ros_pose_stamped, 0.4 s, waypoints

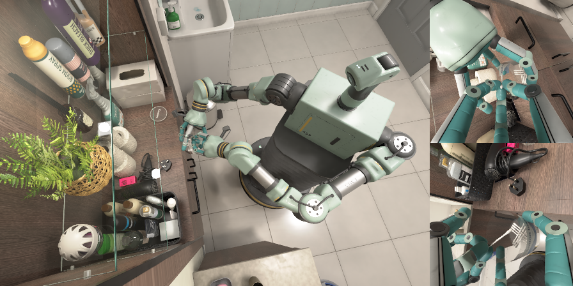R 382 -434 1010, 77 18 -61, -59 -15 -79, 97, tips 0 -67 147, 45 24 148, -46 24 148. L 370 -409 1041, 5 -84 -54, -55 43 -72, 0, tips 0 10 147, 7 -5 147, -5 -3 145. Camera 598 -144 1912, -29 -21 -94, -56 83 -1
right_pose: {position: {x: 0.3817, y: -0.4338, z: 1.0097}, orientation: {x: -0.705, y: 0.555, z: -0.275, w: 0.345}}
right_gripper: {position: 0.0967}
right_thumb: {thumb_x: 0.0000, thumb_y: -0.0669, thumb_z: 0.1469}
right_index: {index_x: 0.0448, index_y: 0.0237, index_z: 0.1480}
right_middle: {middle_x: -0.0455, middle_y: 0.0239, middle_z: 0.1481}
left_pose: {position: {x: 0.3697, y: -0.4085, z: 1.0413}, orientation: {x: 0.263, y: -0.838, z: 0.464, w: 0.114}}
left_gripper: {position: 0.0000}
left_thumb: {thumb_x: 0.0000, thumb_y: 0.0103, thumb_z: 0.1469}
left_index: {index_x: 0.0065, index_y: -0.0049, index_z: 0.1471}
left_middle: {middle_x: -0.0045, middle_y: -0.0027, middle_z: 0.1452}

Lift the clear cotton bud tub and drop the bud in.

right_pose: {position: {x: 0.3811, y: -0.4335, z: 1.0094}, orientation: {x: -0.705, y: 0.555, z: -0.275, w: 0.345}}
right_gripper: {position: 0.0821}
right_thumb: {thumb_x: 0.0000, thumb_y: -0.0667, thumb_z: 0.1469}
right_index: {index_x: 0.0365, index_y: 0.0225, index_z: 0.1478}
right_middle: {middle_x: -0.0378, middle_y: 0.0217, middle_z: 0.1481}
left_pose: {position: {x: 0.3699, y: -0.4083, z: 1.0414}, orientation: {x: 0.259, y: -0.837, z: 0.468, w: 0.114}}
left_gripper: {position: 0.0102}
left_thumb: {thumb_x: 0.0000, thumb_y: 0.0165, thumb_z: 0.1466}
left_index: {index_x: 0.0129, index_y: -0.0086, index_z: 0.1467}
left_middle: {middle_x: -0.0109, middle_y: -0.0065, middle_z: 0.1456}
